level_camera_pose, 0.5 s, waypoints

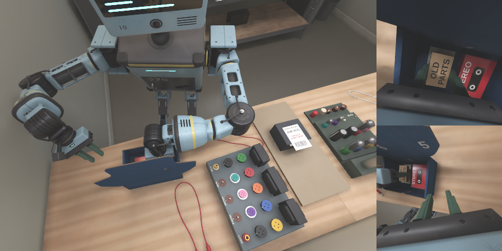R -378 636 242, 37 91 -17, -82 24 -51, 32. L -132 754 246, 3 99 -15, -98 0 -20, 49. Base. Camera 795, -3 86 50, 100 3 0
R405659310537591483418524449032 L467688312503599485402500480049 B500500500

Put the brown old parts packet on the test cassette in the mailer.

R405658309538591483421522443040 L467691312503599485402500480060
